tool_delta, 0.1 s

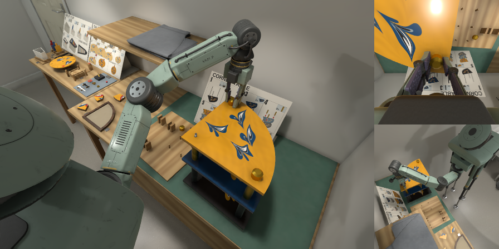R 172 485 614, -1 100 0, -78 -1 63, 28. Base. Camera 1604, 0 71 70, 100 0 0

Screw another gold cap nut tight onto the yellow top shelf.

R500500500501500546510 B500500500
